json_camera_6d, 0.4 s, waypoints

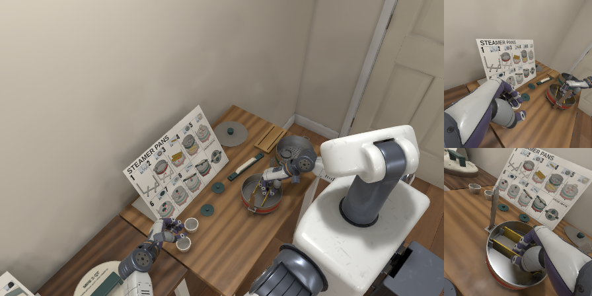R 183 182 1394, -12 82 56, -94 -28 20, 0, tips 16 38 125, 21 53 126, 5 52 124, -13 49 122, -27 49 109. L -132 269 1131, 71 17 68, 42 68 -60, 16, tips 15 -31 124, 21 -62 125, 4 -62 125, -12 -63 122, -28 -65 110. Base. Camera 1233, -3 -65 -76
{"right": {"position": [0.183, 0.182, 1.394], "rotation": [-0.321, 0.504, -0.802, -0.939, -0.280, 0.200], "gripper": 0.000, "thumb": [0.016, 0.038, 0.125], "index": [0.021, 0.053, 0.126], "middle": [0.005, 0.052, 0.124], "ring": [-0.013, 0.049, 0.122], "little": [-0.027, 0.049, 0.109]}, "left": {"position": [-0.132, 0.269, 1.131], "rotation": [0.567, -0.711, -0.416, 0.417, 0.683, -0.599], "gripper": 0.016, "thumb": [0.015, -0.031, 0.124], "index": [0.021, -0.062, 0.125], "middle": [0.004, -0.062, 0.125], "ring": [-0.012, -0.063, 0.122], "little": [-0.028, -0.065, 0.110]}, "base": [0.000, 0.000, 0.000]}

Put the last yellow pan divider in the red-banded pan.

{"right": {"position": [0.183, 0.182, 1.394], "rotation": [-0.320, 0.504, -0.802, -0.939, -0.281, 0.198], "gripper": 0.018, "thumb": [0.015, 0.030, 0.124], "index": [0.021, 0.065, 0.126], "middle": [0.005, 0.061, 0.125], "ring": [-0.013, 0.060, 0.121], "little": [-0.028, 0.062, 0.109]}, "left": {"position": [-0.132, 0.269, 1.131], "rotation": [0.566, -0.711, -0.416, 0.417, 0.683, -0.599], "gripper": 0.016, "thumb": [0.014, -0.031, 0.124], "index": [0.021, -0.062, 0.125], "middle": [0.004, -0.061, 0.125], "ring": [-0.012, -0.063, 0.122], "little": [-0.027, -0.064, 0.109]}, "base": [0.000, 0.001, 0.000]}
